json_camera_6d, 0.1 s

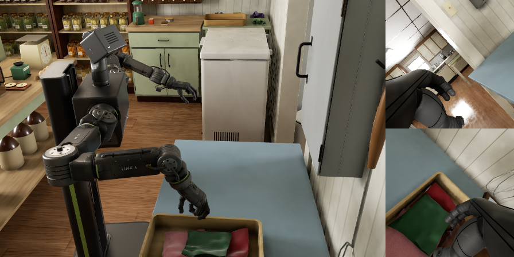R -5 251 1116, -21 85 49, 97 24 -1, 44, tips 12 11 105, 20 67 106, 5 67 106, -9 33 56, -18 33 50. L -9 -144 1858, 50 82 28, -82 35 46, 34, tips 12 -16 104, 20 -62 106, 5 -63 105, -8 -34 55, -18 -33 50. Base. Camera 1675, -3 -88 -47
{"right": {"position": [-0.005, 0.251, 1.116], "rotation": [0.126, -0.472, 0.873, 0.970, 0.244, -0.008], "gripper": 0.044, "thumb": [0.012, 0.011, 0.105], "index": [0.020, 0.067, 0.106], "middle": [0.005, 0.067, 0.106], "ring": [-0.009, 0.033, 0.056], "little": [-0.018, 0.033, 0.050]}, "left": {"position": [-0.009, -0.144, 1.858], "rotation": [-0.279, 0.457, -0.845, -0.817, 0.349, 0.458], "gripper": 0.034, "thumb": [0.012, -0.016, 0.104], "index": [0.020, -0.062, 0.106], "middle": [0.005, -0.063, 0.105], "ring": [-0.008, -0.034, 0.055], "little": [-0.018, -0.033, 0.050]}, "base": [0.000, 0.000, 0.000]}

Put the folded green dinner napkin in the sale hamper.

{"right": {"position": [-0.012, 0.249, 1.116], "rotation": [0.126, -0.471, 0.873, 0.970, 0.243, -0.009], "gripper": 0.048, "thumb": [0.013, 0.010, 0.105], "index": [0.020, 0.069, 0.106], "middle": [0.005, 0.069, 0.106], "ring": [-0.009, 0.034, 0.055], "little": [-0.018, 0.032, 0.050]}, "left": {"position": [-0.009, -0.144, 1.858], "rotation": [-0.279, 0.456, -0.845, -0.818, 0.349, 0.458], "gripper": 0.034, "thumb": [0.012, -0.016, 0.104], "index": [0.020, -0.063, 0.105], "middle": [0.005, -0.063, 0.105], "ring": [-0.008, -0.034, 0.055], "little": [-0.017, -0.032, 0.050]}, "base": [0.000, 0.000, 0.000]}
